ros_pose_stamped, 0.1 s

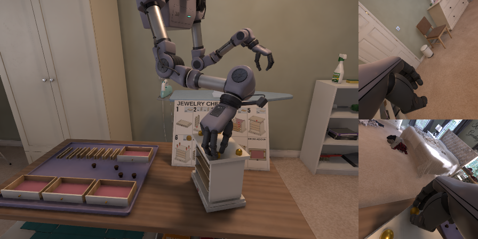R 453 -479 1031, 0 1 -100, -39 -92 0, 17, tips 15 30 124, 22 62 125, 5 63 125, -12 42 56, -27 39 51. L 447 300 1191, 10 6 -99, -99 8 -10, 25, tips 15 -27 124, 22 -67 125, 5 -66 125, -13 -67 122, -32 -68 110. Base. Camera 620 -991 1329, -47 81 -35, 87 50 -2
right_pose: {position: {x: 0.4528, y: -0.4787, z: 1.0309}, orientation: {x: -0.980, y: 0.199, z: 0.002, w: 0.002}}
right_gripper: {position: 0.0172}
right_thumb: {thumb_x: 0.0151, thumb_y: 0.0305, thumb_z: 0.1240}
right_index: {index_x: 0.0218, index_y: 0.0624, index_z: 0.1255}
right_middle: {middle_x: 0.0050, middle_y: 0.0629, middle_z: 0.1252}
right_ring: {ring_x: -0.0117, ring_y: 0.0417, ring_z: 0.0560}
right_little: {little_x: -0.0275, little_y: 0.0388, little_z: 0.0511}
left_pose: {position: {x: 0.4468, y: 0.2996, z: 1.1909}, orientation: {x: -0.679, y: 0.732, z: -0.012, w: 0.060}}
left_gripper: {position: 0.0247}
left_thumb: {thumb_x: 0.0154, thumb_y: -0.0269, thumb_z: 0.1242}
left_index: {index_x: 0.0222, index_y: -0.0668, index_z: 0.1252}
left_middle: {middle_x: 0.0050, middle_y: -0.0664, middle_z: 0.1252}
left_ring: {ring_x: -0.0125, ring_y: -0.0666, ring_z: 0.1219}
left_little: {little_x: -0.0324, little_y: -0.0677, little_z: 0.1097}
base: {forward: 0.0000, left: 0.0000, turn_left: 0.000}

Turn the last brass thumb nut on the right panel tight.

right_pose: {position: {x: 0.4529, y: -0.4787, z: 1.0309}, orientation: {x: -0.999, y: -0.044, z: -0.001, w: 0.003}}
right_gripper: {position: 0.0253}
right_thumb: {thumb_x: 0.0152, thumb_y: 0.0279, thumb_z: 0.1239}
right_index: {index_x: 0.0227, index_y: 0.0685, index_z: 0.1246}
right_middle: {middle_x: 0.0050, middle_y: 0.0677, middle_z: 0.1251}
right_ring: {ring_x: -0.0117, ring_y: 0.0408, ring_z: 0.0610}
right_little: {little_x: -0.0275, little_y: 0.0378, little_z: 0.0561}
left_pose: {position: {x: 0.4469, y: 0.2992, z: 1.1910}, orientation: {x: -0.679, y: 0.732, z: -0.012, w: 0.061}}
left_gripper: {position: 0.0248}
left_thumb: {thumb_x: 0.0153, thumb_y: -0.0270, thumb_z: 0.1242}
left_index: {index_x: 0.0224, index_y: -0.0671, index_z: 0.1258}
left_middle: {middle_x: 0.0050, middle_y: -0.0662, middle_z: 0.1249}
left_ring: {ring_x: -0.0128, ring_y: -0.0666, ring_z: 0.1219}
left_little: {little_x: -0.0324, little_y: -0.0678, little_z: 0.1097}
base: {forward: -0.0001, left: -0.0003, turn_left: 0.000}
